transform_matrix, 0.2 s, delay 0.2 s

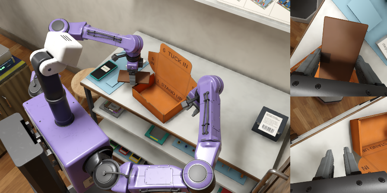R 519 -194 172, -1 26 -97, -4 96 26, 26. L 485 171 111, 0 0 -100, 71 70 0, 78. Base. Camera -91 -623 1131, 40 49 -77, 77 -63 0
right matrix: -0.999 -0.036 -0.007 0.519 -0.036 0.965 0.260 -0.194 -0.003 0.260 -0.965 0.172; gripper: 0.026
left matrix: -0.704 0.711 -0.004 0.485 0.711 0.704 0.003 0.171 0.005 0.000 -1.000 0.111; gripper: 0.078
base: 0.000 0.000 0.000

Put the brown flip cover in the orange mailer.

right matrix: -0.999 -0.036 -0.007 0.519 -0.037 0.964 0.262 -0.194 -0.003 0.262 -0.965 0.172
left matrix: -0.278 0.961 0.001 0.503 0.961 0.278 -0.002 0.101 -0.002 0.001 -1.000 0.109; gripper: 0.076
